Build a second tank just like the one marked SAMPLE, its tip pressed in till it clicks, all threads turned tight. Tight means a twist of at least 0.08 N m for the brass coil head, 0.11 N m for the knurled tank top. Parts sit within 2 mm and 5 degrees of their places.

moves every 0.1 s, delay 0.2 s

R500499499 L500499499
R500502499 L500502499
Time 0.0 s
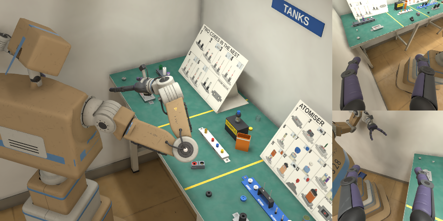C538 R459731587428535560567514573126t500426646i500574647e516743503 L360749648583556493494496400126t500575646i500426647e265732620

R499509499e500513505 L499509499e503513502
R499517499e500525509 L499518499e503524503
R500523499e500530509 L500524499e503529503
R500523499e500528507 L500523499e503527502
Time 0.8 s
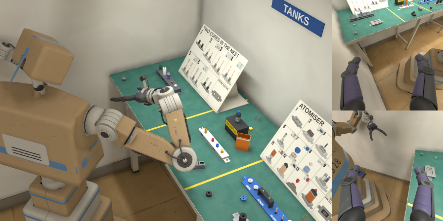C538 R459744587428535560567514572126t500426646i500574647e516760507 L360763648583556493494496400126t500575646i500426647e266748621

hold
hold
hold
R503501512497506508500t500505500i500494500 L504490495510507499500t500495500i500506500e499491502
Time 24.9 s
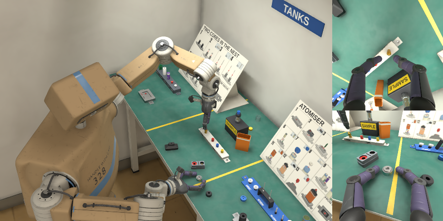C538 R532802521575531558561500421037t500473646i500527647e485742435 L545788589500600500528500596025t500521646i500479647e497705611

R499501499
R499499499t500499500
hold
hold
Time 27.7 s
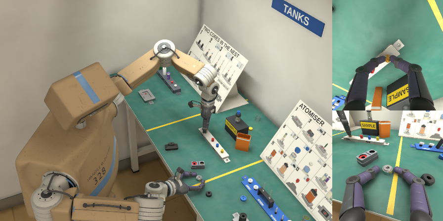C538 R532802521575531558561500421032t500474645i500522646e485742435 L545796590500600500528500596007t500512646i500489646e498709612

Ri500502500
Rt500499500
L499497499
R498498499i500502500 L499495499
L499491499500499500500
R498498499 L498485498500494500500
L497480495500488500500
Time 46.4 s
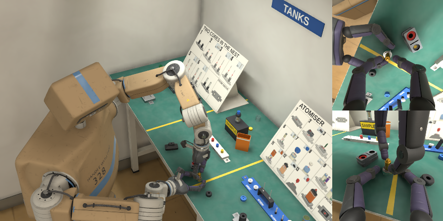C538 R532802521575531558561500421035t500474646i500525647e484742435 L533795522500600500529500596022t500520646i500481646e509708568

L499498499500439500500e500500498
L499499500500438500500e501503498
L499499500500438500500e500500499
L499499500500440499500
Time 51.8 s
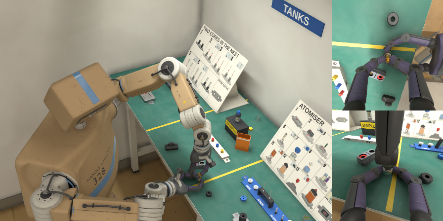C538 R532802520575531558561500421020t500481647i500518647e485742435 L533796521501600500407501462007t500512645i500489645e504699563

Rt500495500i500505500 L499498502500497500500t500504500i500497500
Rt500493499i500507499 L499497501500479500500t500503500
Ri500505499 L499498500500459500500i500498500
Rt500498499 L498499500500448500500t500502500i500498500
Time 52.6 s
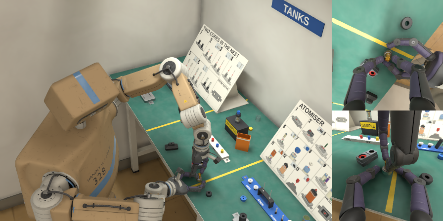C538 R532802520575531558561500421035t500474646i500525646e485742435 L533795522500600500456500410019t500518646i500483646e507703566

L499499499500447500500i500499500
L499499499500447500500
L498499499500446500500e502505499
L498499500500447500500
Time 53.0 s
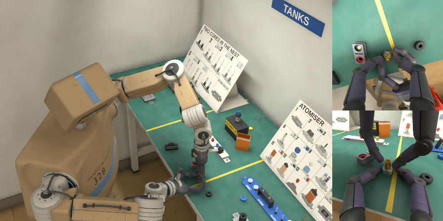C538 R532802520575531558561500421035t500474646i500525646e485742435 L533795521500600500532500405022t500519646i500481647e509708567

L499498500500446500500e499498497
L499499500500446500500
L498498499501451500500e499499496
L498499500500469500500
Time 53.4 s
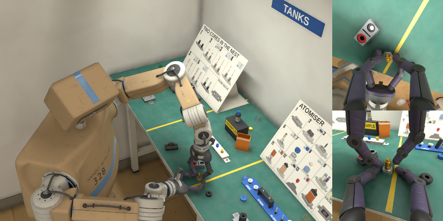C538 R532802520575531558561500421035t500474646i500525646e485742435 L533795521499600499585500447022t500520646i500481646e509708568

L499498500500488500500
hold
hold
R498499499 Lt500495500i500505500
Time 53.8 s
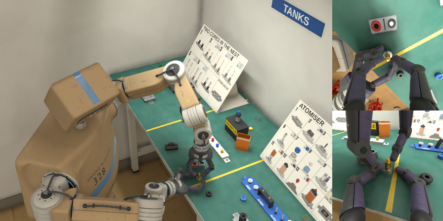C538 R532802520575531558561500421035t500474646i500525646e485742435 L533795521500600500600500492022t500520646i500481646e509707567

Rt500505500i500495500
Lt500495500i500505500
R499498499t500505500i500495500 Lt500495500i500505500
Rt500505500i500495500 Lt500495500i500505500
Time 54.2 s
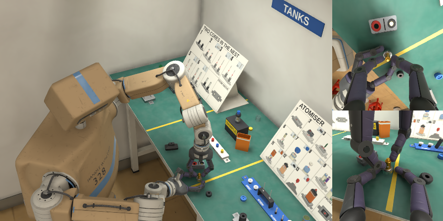C538 R532802520575531558561500421028t500478646i500522647e485742435 L533795521499600500600501492013t500515646i500485647e509707567

R499499499t500505500i500495500 Lt500499500i500501500
Rt500499500i500495500 Lt500494497i500509496
Rt500502499i500498499 L498499500t500488494i500517492
Rt500505498i500495498 Lt500484492i500522489
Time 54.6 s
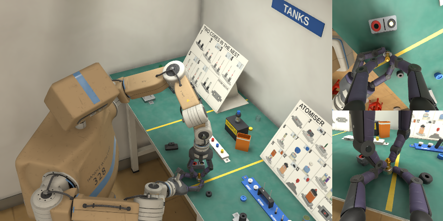C538 R531802520575531558561500421022t500480647i500518647e485742434 L533795521499600500600501492010t500513647i500487647e509707567

hold
hold
L499499500i500522489
L499500500
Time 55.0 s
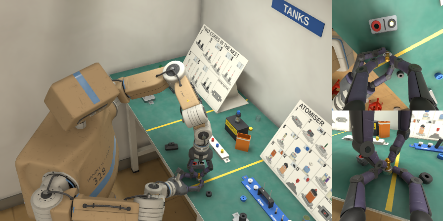C538 R532802520575531558561500421021t500481646i500518646e485742434 L532795521499600500600501492007t500512645i500488646e509707567

L498501500500503500500
L498502500500517500500
L498503500500532500500
L498502500501540500500
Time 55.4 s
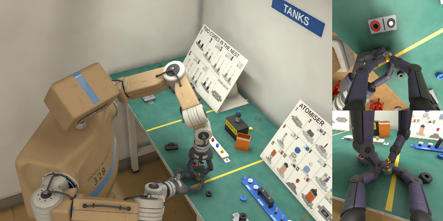C538 R532802520575531558561500421021t500481646i500518646e485742434 L533796521499600499598500482007t500512645i500488646e509707567

L498502500501543500500
L499502500500543500500
L499502501500540500500e497494496
L499502501500526500500
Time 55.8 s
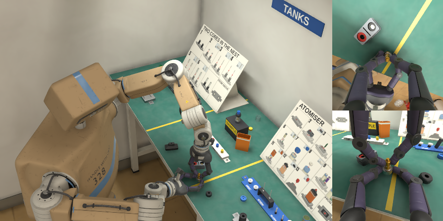C538 R531802520575531558561500421021t500481646i500518646e485742434 L533796521499600500572501431007t500512645i500488645e508705566

hold
hold
hold
Rt500511496i500487495 Lt500479489i500529484
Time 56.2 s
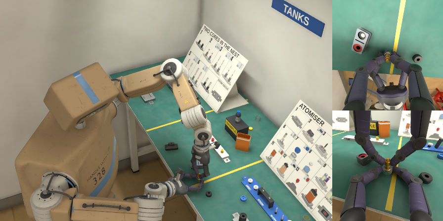C538 R531802520575531558561500421021t500481646i500518646e485742434 L533796521499600500554500416007t500512645i500488645e507703565

Rt500519492i500476489 Lt500477488i500532482
Rt500525488i500467482 L498503500i500533481
Ri500467482 L498504501500502500500
L498504501500510500500
L498504501500519500500
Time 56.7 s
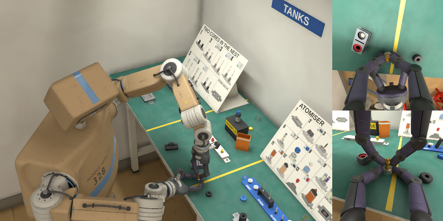C538 R532802520575531558561500421018t500483645i500517646e485742435 L533796521500600500554500416006t500511645i500489645e507703565

L498504501501524500500
L499503501501525500500
L499503501500526500500
L499504501500526500500e502504499
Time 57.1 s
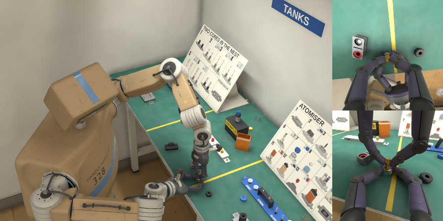C538 R532802520575531558561500421018t500483645i500517646e485742435 L533796521500600500526500403006t500511645i500489645e506702564

L499504501500525500500e502504499
L499503501500525500500e501503497
L498503501501525500500
L499503501501526500500e502505498
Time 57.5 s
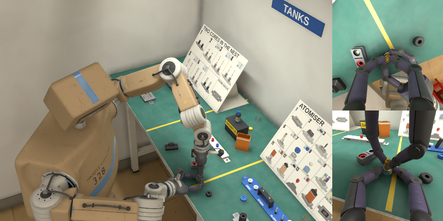C538 R532802520575531558561500421017t500483645i500516646e485742435 L533796521500600500489500401006t500511645i500489645e506701564

L499503501500525500500
L499503501500523500500
L499503501500515500500
hold
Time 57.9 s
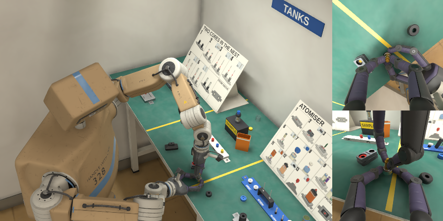C538 R532802520575531558561500421017t500483645i500516646e485742434 L533796521500600500456500410006t500511645i500489645e506701564

L499503501500502500500
hold
hold
Rt500519492i500475488 L499501501t500482491i500525487
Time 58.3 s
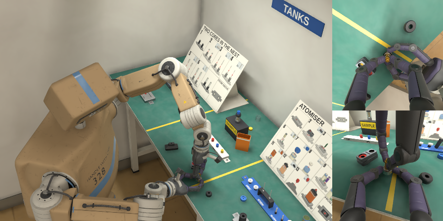C538 R532802520575531558561500421017t500483645i500516645e485742434 L533796521500600500451500413006t500511645i500489645e505701564

Rt500506498i500491497 L499498501t500494498i500509497
Rt500499500i500501500 Lt500501500i500499500
Rt500497500i500503500 L499498500t500503500i500497500
Rt500496499i500505500 Lt500504500i500495500
Rt500495500i500507501 Lt500505500i500494500
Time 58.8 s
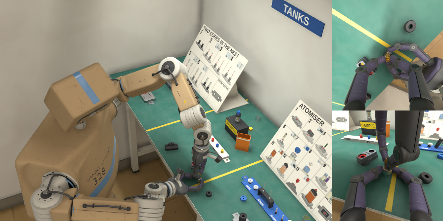C538 R532802520575531558561500421021t500480646i500517646e485742434 L533796521500600500451500413010t500514646i500487646e505701564

Rt500494500 Lt500505500i500495501
Rt500497501 Lt500503500
Rt500499500 L499497500
L499492500
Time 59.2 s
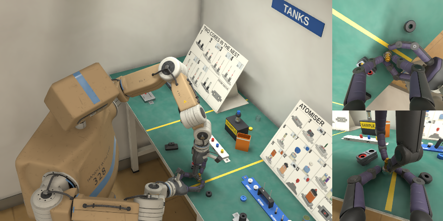C538 R532802520575531558561500421033t500474646i500524647e485742434 L533796521500600500450500413021t500519646i500482646e505700564

L499484500
L499470501501498497500
L501456504501496495500t500506500i500493500
L505447509500494493500t500509500i500491500
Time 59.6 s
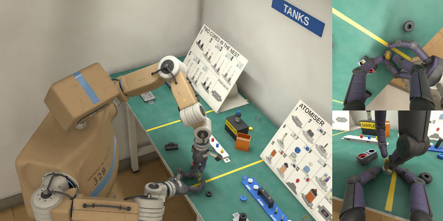C538 R532802520575531558561500421034t500474646i500525647e485742434 L533791521500600500451500413022t500520646i500481647e503697565

L509444514500494492500
L515447521501493491500
L520450527501493490500
L524458533500493491500
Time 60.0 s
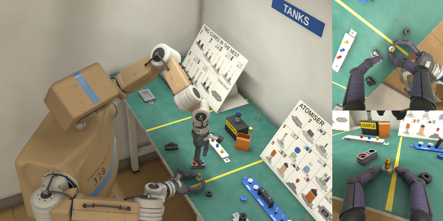C538 R531802520575531558561500421034t500474646i500525647e485742434 L536772525509600500457504410037t500528646i500474647e497687569

L528463537499493491500
L532470541499493490500
L534476544500493490500e500502519
L534483546500493490500
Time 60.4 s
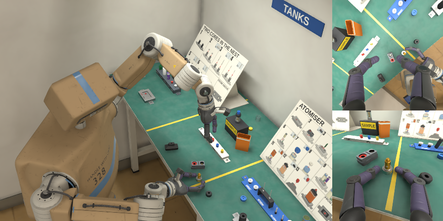C538 R532802520575531558561500421034t500474646i500525647e485742434 L548753540524597501469509405040t500529646i500472647e489680578

L536488546499493490500
L537494547499494490500e509514521
L536499546499494491500e512518521
L536504547499494491500e514522522
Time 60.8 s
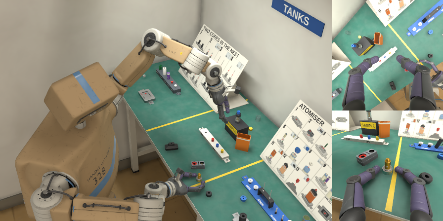C538 R532802520575531558561500421034t500474646i500525647e484742434 L562746557535594502478510403040t500529646i500472647e490681585

L536508545498494490500e514525522
L536514545498494490500e514529522
L535519544498494490500e514531521
L534524543498494490500e513532520
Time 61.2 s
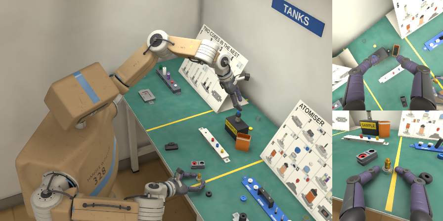C538 R532802520575531558561500421034t500474646i500525647e485742434 L580749579548588503489509401040t500529646i500472647e496692597

L532528540498495490500
L529533537497495490500
L528538536497495490500
L525542531497495490500
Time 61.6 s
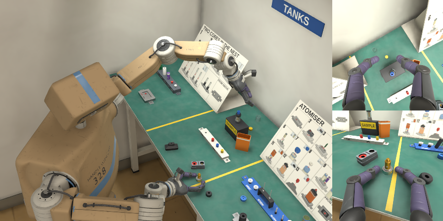C538 R532802520575531558561500421034t500474646i500525647e485742434 L593758595556582504497507400040t500529646i500472647e499702603

L521546527497495490500
L516545520497497492500
L511542514498498495500
L507533508
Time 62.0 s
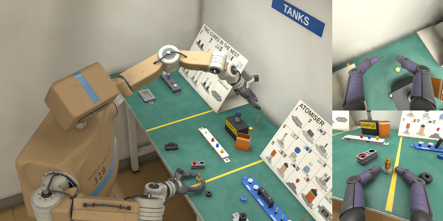C538 R532802520575531558561500421034t500474646i500525647e485742434 L605778611567574505506502400040t500529646i500472647e503719610

L503525503500500498500
L501514501
hold
hold
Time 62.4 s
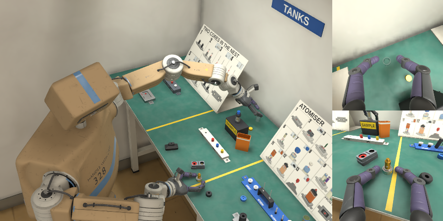C538 R532802520575531558561500421034t500474646i500525647e485742434 L608791614569572505507500400040t500529646i500472647e505727609

hold
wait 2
L497498498
L497497498
hold
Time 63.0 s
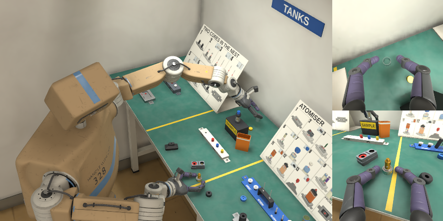C538 R532802520575531558561500421034t500474646i500525647e485742434 L609792615569572505507500400040t500529646i500472647e505727609

hold
hold
L498504500
L498509501
L498512502
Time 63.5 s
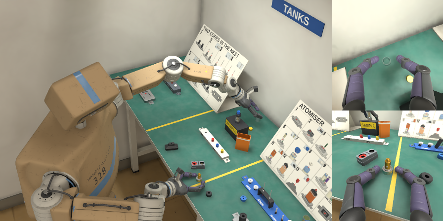C538 R532802520575531558561500421034t500474646i500525647e485742434 L608792614569572505507500400040t500529646i500472647e505727609

L498512501t500496500i500505500
L498510500
L498508499t500496500
L498503499t500497500i500505499
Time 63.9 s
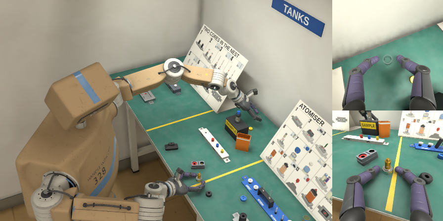C538 R532802520575531558561500421034t500474646i500525647e485742434 L608798615569572505507500400036t500527646i500474647e505731609

L498500499t500501500i500501500
Lt500499500
Lt500496500i500504500
hold
